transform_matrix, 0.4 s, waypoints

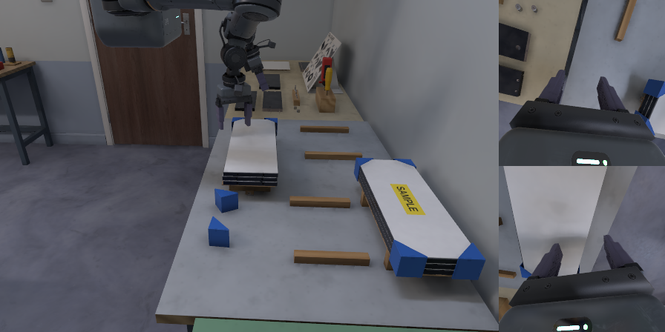R 282 -96 137, -1 1 -100, -91 -41 0, 79. L 367 282 158, 38 4 -93, 11 -99 1, 62. Base. Camera 389 -1183 554, -5 88 -46, 100 6 0
right matrix: 0.413 -0.911 -0.007 0.282 -0.911 -0.413 0.006 -0.096 -0.008 0.004 -1.000 0.137; gripper: 0.079
left matrix: 0.920 0.113 0.376 0.367 0.108 -0.994 0.036 0.282 0.378 0.008 -0.926 0.158; gripper: 0.062
base: 0.000 0.000 0.000

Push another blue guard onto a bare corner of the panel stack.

right matrix: 0.053 -0.999 -0.004 0.284 -0.999 -0.053 0.001 -0.242 -0.001 0.004 -1.000 0.132
left matrix: 0.920 0.114 0.376 0.367 0.108 -0.993 0.037 0.282 0.377 0.007 -0.926 0.158
